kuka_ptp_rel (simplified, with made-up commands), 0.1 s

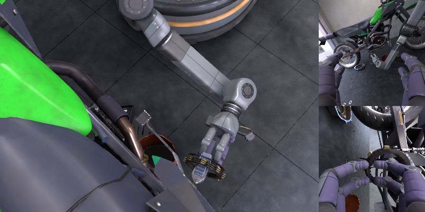R joints 29 24 -66 47 -39 -86 130, 703 -446 213, 48 -88 -6, 3 -6 100, 11, tips 22 -16 155, 22 14 156, -22 13 156, -22 -15 156. L joints -16 57 -8 110 -37 56 147, 508 140 496, 21 -97 -7, -91 -17 -37, 151, tips 22 88 176, 22 -88 176, -22 -88 176, -22 88 176. Torso joints 137. Camera 1009 -704 1488, -39 19 -90, 58 81 -8

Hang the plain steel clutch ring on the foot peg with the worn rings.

R: PTP_REL {A1 0.10, A2 -0.24, A3 -0.07, A4 -0.67, A5 -0.02, A6 0.30, A7 0.28}
R: GRIP(0.0)
